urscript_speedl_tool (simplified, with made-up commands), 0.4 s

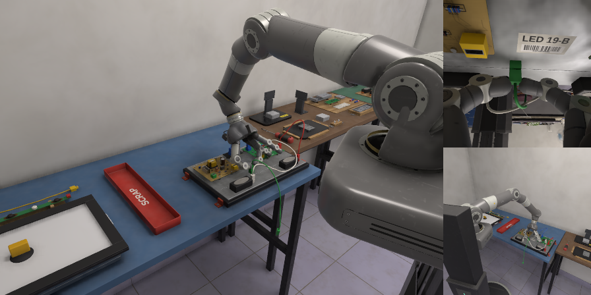R 131 589 980, 37 84 -40, 76 -3 65, 9, tips 0 -19 157, 30 126 156, 0 13 159, -30 126 155. Base. Camera 1447, 1 46 89, 100 -3 0

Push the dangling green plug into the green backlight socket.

speedl(in_tool([0.003, 0.000, 0.004, 0.00, 0.07, 0.01]), a=5)
rq_move(255)
set_thumb([0.000, 0.000, 0.000])
set_index([0.000, 0.000, 0.000])
set_middle([0.000, 0.000, 0.000])
set_ring([0.000, 0.000, 0.000])
set_base([0.000, 0.000, 0.000])
